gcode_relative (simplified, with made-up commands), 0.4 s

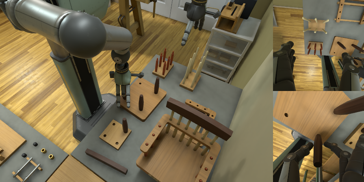R 337 -80 103, 0 0 -100, 55 -83 0, 28, tips 0 -23 145, 23 103 129, 0 22 146, -23 100 131. L 513 226 317, 0 0 -100, 0 -100 0, 126, tips 0 76 145, 23 -74 147, 0 -74 147, -23 -74 147. Base. Camera 694 -522 823, -33 52 -79, 84 54 0

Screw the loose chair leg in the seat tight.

T1 G91 G1 X0.0 Y0.3 Z-0.6 A0.0 B0.0 C0.0 S5.0
T1 M100 (thumb) 0.0 11.0 -4.6
T1 M100 (index) 0.0 -2.0 1.8
T1 M100 (middle) 0.0 -17.8 -6.5
T1 M100 (ring) 0.0 -2.8 1.7
